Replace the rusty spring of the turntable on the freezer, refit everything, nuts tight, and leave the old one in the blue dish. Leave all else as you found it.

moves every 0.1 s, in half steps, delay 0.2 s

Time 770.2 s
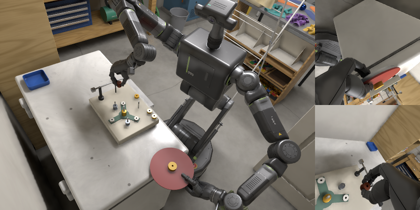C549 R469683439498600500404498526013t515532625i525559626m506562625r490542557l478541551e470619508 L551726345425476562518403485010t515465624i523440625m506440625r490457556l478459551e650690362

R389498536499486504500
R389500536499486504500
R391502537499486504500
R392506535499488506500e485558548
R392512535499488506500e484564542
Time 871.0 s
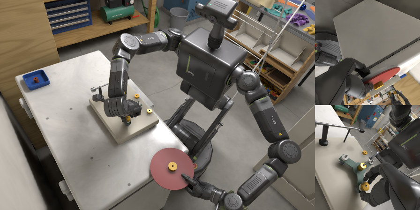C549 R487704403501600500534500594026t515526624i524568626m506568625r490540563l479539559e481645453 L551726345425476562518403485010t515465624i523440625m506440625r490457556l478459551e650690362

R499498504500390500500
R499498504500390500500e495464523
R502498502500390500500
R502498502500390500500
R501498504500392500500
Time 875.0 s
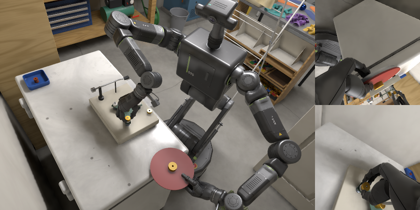C549 R487704403500600500402500482016t515530624i525561626m507563625r490540562l479540556e473633470 L551726345425476562518403485010t515465624i523440625m506440625r490457556l478459551e650690362

R501498506500616500500t502515496i498492497m500493497l500500498e541518436
R501498506502616500500t502517495i498491497r500501497l500500498e548504443 Li495530484m499525486
R501498506502614502500t502519494i498490496m500492496l500501498e541506454
R501496504500612502500
R501496504498612500500m499492497r500501499
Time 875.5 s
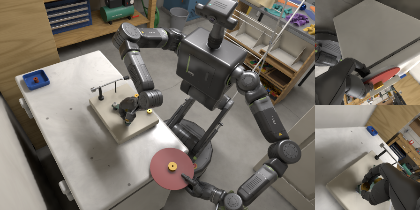C549 R487704403500600501435499576016t515530624i525560626m506562625r490540558l479540553e484636455 L551726345425476562518403485010t515465624i523440625m506440625r490457556l478459551e650690362

R501498506498614500500t502518494l500501499
R501496506500614500500
R501496504500614500500m500493497r499501499
R501498504498614500500
R501496504498614500500
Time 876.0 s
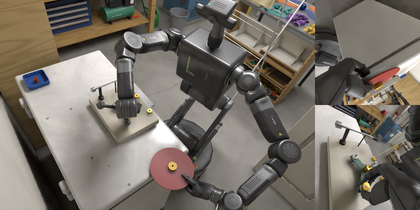C549 R487704403500600501521499598016t515530624i525560625m506562625r490541557l478542551e483642452 L551726345425476562518403485010t514465624i523440625m505440625r490457556l478459551e650690362

R501496504498616500500t502516495i498492497m500494497r500501499
R501496504500614500500t502514496i498493498m500495498
R501496504500616500500t503514496e451476589
R502496502500616500500t504513496i498494498
R502496502500616502500
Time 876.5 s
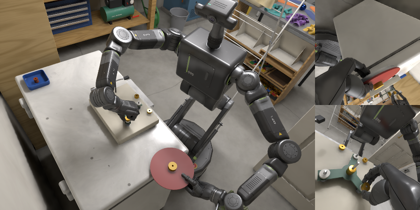C549 R487704403500600501597500523016t513530624i525559625m506563625r490543556l478542551e469642471 L551726345425476562518403485010t514465624i523440625m505440625r490457556l478459551e650690362

R502496502498614502500t505514496m499493498
R500496502498614502500t506516495i498493497m499492497
R500496502498608500500t506518495e520424556
R498496502498572500500i498492497m500490496 Li495530483
Rt508517495
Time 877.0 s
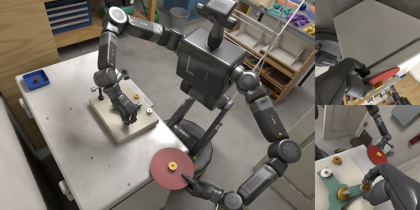C549 R487704404499600501578502437015t512531624i524559625m506563626r490543556l478542551e465633490 L551726346425476562518403485010t514465624i523440625m505440625r490457556l478459551e650690362

R498496500498506500500
hold
hold
Rt510517495
hold
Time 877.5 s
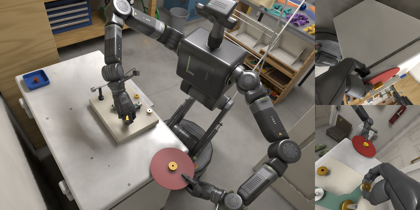C549 R487704404500600501554500416015t511532624i525559625m506564626r490543556l478542551e468625493 L551726345425476562518403485010t514465624i523440625m505440625r490457556l478459551e650690362

hold
hold
hold
Rt510518494i497491497
hold
hold
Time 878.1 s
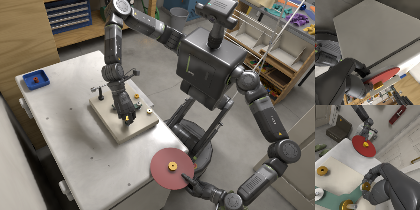C549 R487704404500600501554500416015t512531624i525559625m506564626r490543556l478542551e468625493 L551726345425476562518403485010t514465624i523440625m505440625r490457556l478459551e650690362

hold
hold
Rt511518494
hold
hold
hold
